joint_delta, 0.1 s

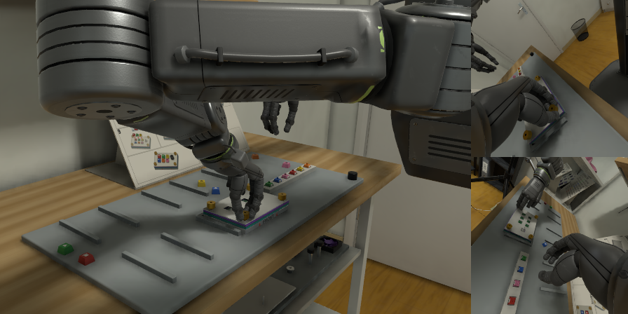R joints 103 59 -108 121 100 -44 -13, 442 -129 139, 0 0 -100, 35 94 0, 21, tips 12 22 105, 20 56 105, 5 56 105, -8 34 56, -18 33 50. L joints 95 58 -118 127 102 -38 -40, 355 117 49, 0 0 -100, 9 100 0, 8, tips 13 -27 105, 20 -48 105, 5 -47 105, -9 -36 47, -18 -35 43. Torso joints 670. Base. Camera -41 673 361, 58 -76 -30, -79 -61 3

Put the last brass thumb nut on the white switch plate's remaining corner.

R500500500500500500500499t500499500i500500500m500500500l500500500 L500501500499500500498492t500501500i502499500m498499500r500500501l500500501 B500500500
